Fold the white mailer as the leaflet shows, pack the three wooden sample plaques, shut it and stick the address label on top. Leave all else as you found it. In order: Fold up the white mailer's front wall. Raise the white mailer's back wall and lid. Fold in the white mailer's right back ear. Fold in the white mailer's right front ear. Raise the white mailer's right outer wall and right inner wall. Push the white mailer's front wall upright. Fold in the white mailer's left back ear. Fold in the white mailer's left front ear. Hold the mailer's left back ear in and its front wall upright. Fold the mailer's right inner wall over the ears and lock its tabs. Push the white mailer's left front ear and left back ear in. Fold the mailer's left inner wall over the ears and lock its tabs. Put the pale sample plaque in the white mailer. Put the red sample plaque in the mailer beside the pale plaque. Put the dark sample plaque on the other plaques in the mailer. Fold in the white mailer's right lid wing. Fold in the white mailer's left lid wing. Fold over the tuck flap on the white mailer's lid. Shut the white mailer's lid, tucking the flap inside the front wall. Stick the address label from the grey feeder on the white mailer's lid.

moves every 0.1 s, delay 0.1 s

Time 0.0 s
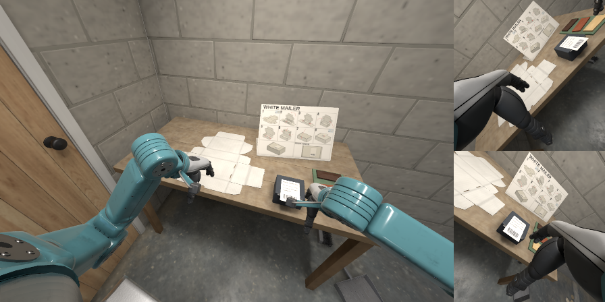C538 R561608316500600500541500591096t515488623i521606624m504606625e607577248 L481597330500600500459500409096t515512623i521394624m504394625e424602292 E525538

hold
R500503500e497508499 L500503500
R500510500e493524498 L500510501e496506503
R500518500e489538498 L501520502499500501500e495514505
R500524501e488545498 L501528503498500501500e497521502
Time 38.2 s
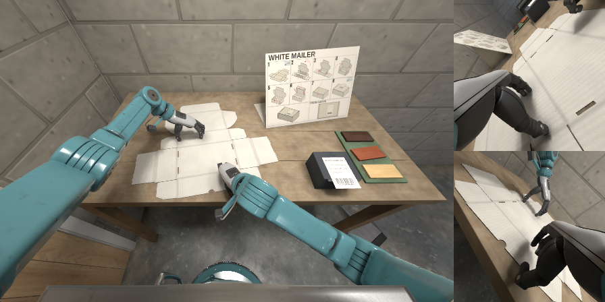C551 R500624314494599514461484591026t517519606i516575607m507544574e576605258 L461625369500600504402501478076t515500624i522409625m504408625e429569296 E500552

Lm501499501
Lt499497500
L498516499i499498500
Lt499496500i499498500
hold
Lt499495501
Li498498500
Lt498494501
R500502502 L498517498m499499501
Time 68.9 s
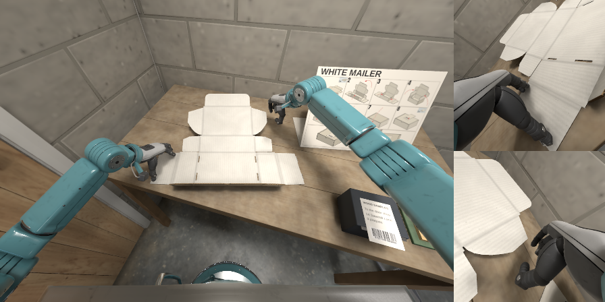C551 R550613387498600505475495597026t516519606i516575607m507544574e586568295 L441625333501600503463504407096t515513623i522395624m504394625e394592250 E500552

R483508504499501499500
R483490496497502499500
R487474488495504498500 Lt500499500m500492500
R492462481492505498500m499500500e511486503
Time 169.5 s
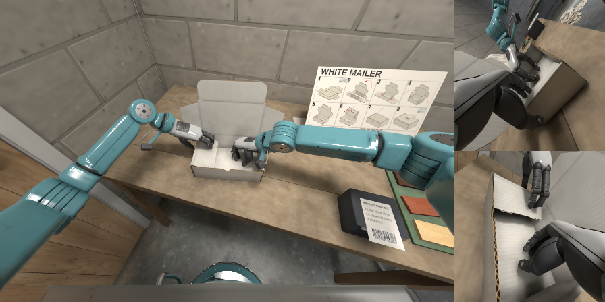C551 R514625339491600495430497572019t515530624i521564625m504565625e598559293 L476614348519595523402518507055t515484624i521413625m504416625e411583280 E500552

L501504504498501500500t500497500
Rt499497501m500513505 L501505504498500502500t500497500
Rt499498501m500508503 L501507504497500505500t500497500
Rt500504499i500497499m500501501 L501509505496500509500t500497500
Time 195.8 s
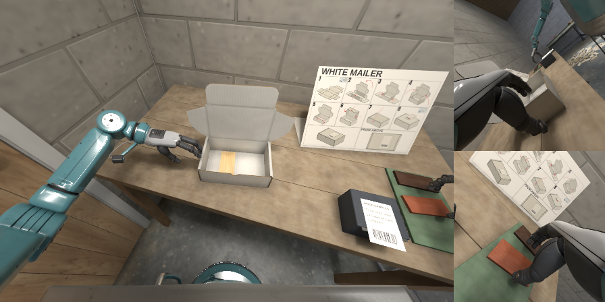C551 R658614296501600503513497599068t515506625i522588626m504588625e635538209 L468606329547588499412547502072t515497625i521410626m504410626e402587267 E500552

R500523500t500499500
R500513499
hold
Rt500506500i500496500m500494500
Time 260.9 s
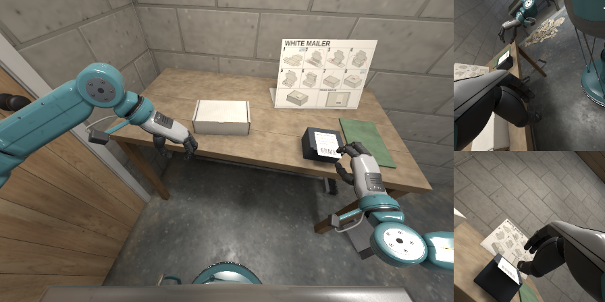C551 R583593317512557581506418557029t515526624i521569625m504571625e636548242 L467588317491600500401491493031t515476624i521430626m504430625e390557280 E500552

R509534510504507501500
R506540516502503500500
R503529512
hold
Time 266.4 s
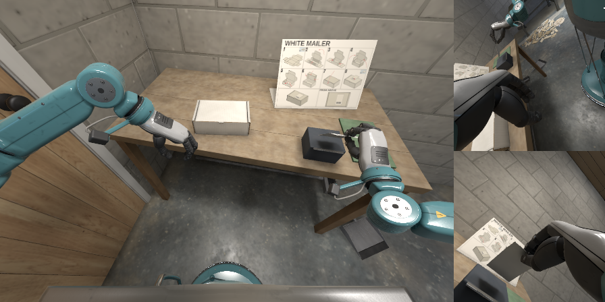C551 R589583331517553583511415552000t515541623i521552625m505553624e635546246 L467588317491600500401491493031t515476624i521430626m504430625e390557280 E500552

B527506496
B540509494
B550511493
B556513492
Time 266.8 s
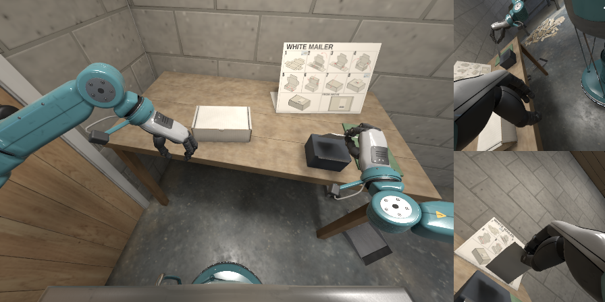C551 R589583331517553583511415552000t515541623i521552625m505553624e635546246 L467588317491600500401491493031t515476624i521430626m504430625e390557280 E500552

B558513492
B556513492
B551512493
B543510494
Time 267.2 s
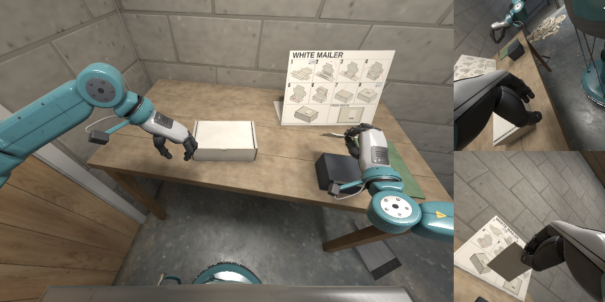C552 R589583331517553583511415552000t515541623i521552625m505553624e636546243 L467589317491600500401491493031t515476624i521430626m504430625e391557276 E500552

B532507496
B518504497
hold
hold
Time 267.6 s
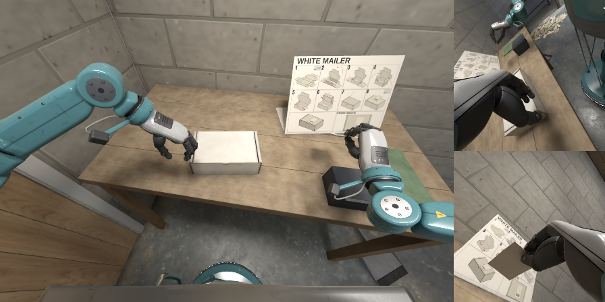C552 R589583331517553583511415552000t515541623i521552625m505553624e635546245 L467589317491600500401491493031t515476624i521430626m504430625e390557279 E500552

hold
hold
hold
hold
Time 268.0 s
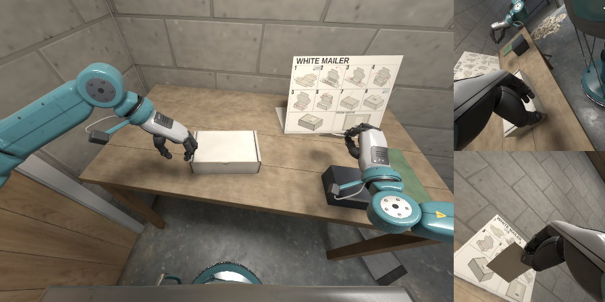C551 R589583331517553583511415552000t515541623i521552625m505553624e635546246 L467588317491600500401491493031t515476624i521430626m504430625e390557280 E500552

hold
hold
R482501503500499500500 L501502516500498500500
R464501506501497500500 L503504532500497500500
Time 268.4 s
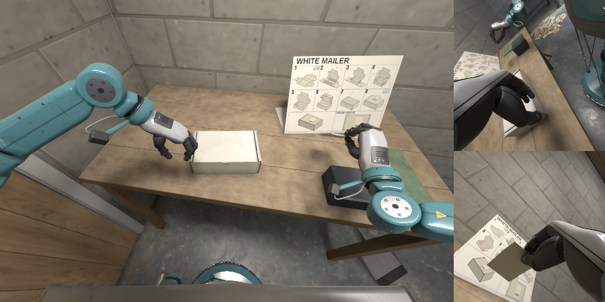C551 R589583331517553583510415552000t515541623i521552625m505553624e635546246 L467589317491600500401491493031t515476624i521430626m504430625e390557280 E500552

R455502509501497500500 L503505540500496500500
R456502509501497500500 L503505540500496500500
R456501507501497500500e478519537 L503504539500496500500
R456501507501496500500e475517536 L504504539500496500500
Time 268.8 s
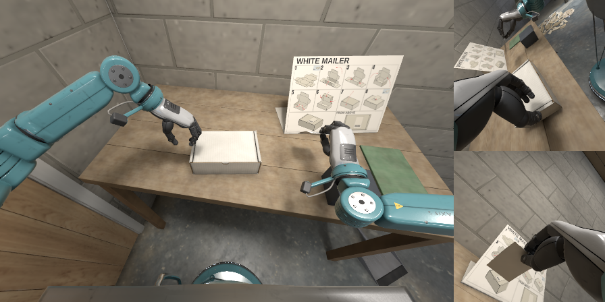C551 R570584334513552584508414551000t515541623i521552625m505553624e629555260 L468590334492600499401491487031t515476624i521430626m504430625e397558286 E500552

R456501508501496500500e473517534 L503505540501496500500
R456502508501496500500e471518532 L503505537501496500500
R456501507501497500500e469517530 L502502523
R456501507501497500500e467516527
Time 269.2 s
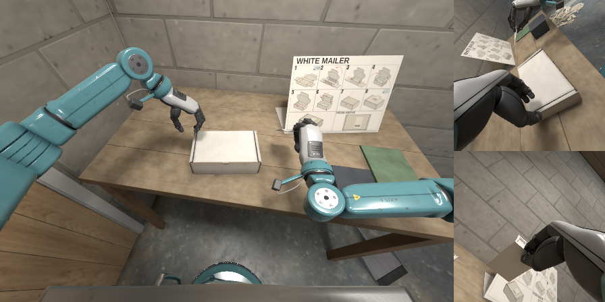C551 R549584338509550586505414550000t516541623i521552625m505553624e614564277 L469592349492600498402491482031t515476624i521430626m504430625e408556293 E500552

R456501507501496500500e466514524 L500499501
R456502507501496500500e465512522
R456502508501496500500e464511520
R456501507501496500500e463510518
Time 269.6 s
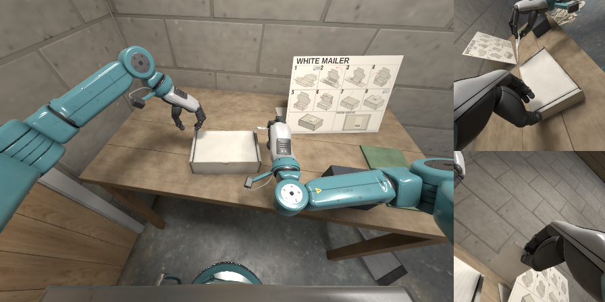C551 R532585340505549587503413549000t516541623i521552625m505553624e603568285 L469592350492600498402491481031t515476624i521430626m504430625e408556293 E500552

R456501507501497500500e463509516
R456501508501497500500e463507514
R456501507501496500500e463506511
R459501506501496500500e466505509
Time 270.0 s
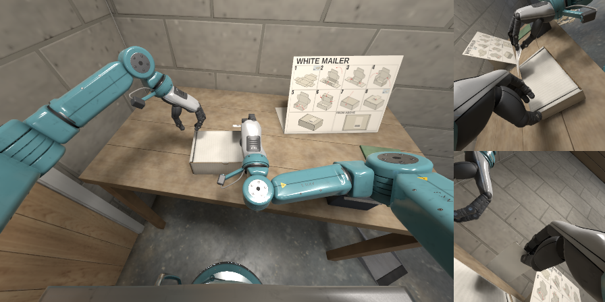C551 R514585344501548588501412548000t515541623i521552625m505553624e587572291 L469592350492600499402491481031t515476624i521430626m504430625e408556293 E500552

R474501504t502508498i499493497
R491500502
hold
hold
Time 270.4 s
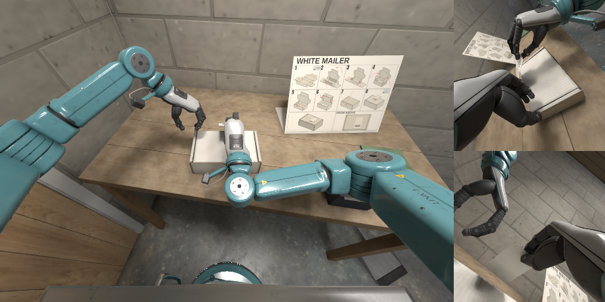C551 R504585345499547588500412547000t516541623i520552625m505553624e578574294 L469592350492600499402492481031t515476624i521430626m504430625e408556293 E500552

hold
hold
hold
R500500499
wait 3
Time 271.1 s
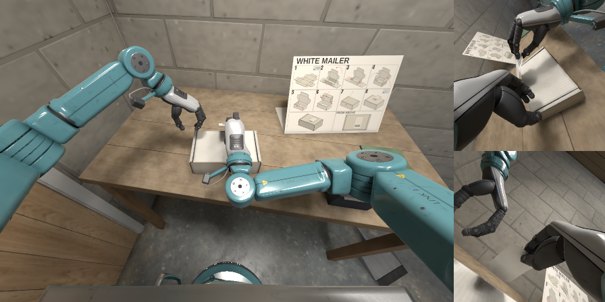C551 R505585345499547588500412547000t516541623i520552625m505553624e578574294 L469592350492600499402492481031t515476624i521430626m504430625e408556293 E500552

R501509490 L518502502
R502518480e501517489 L536504503
R502523481e501523484 L545504504
R501523487 L543505504
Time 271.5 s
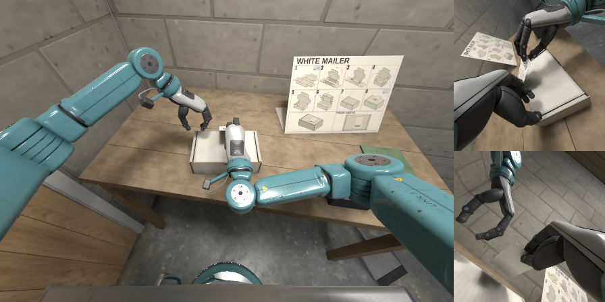C551 R505589341499547588500412547000t516541623i520552625m505553624e578577292 L477593351492600498402492482031t515476624i521430626m504430625e413556296 E500552

R500522490 L540507503
R500519491 L536510501
R500511495 L529514499
L520517497
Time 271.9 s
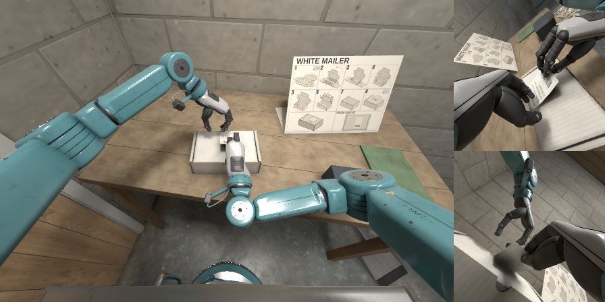C551 R505598335499547588500412547000t516541623i520552625m505553624e578584286 L495597352491600498402491482031t515476624i521430626m504430625e428558300 E500552

R499501500 L510518498
L504518498
L501517498
L500515498
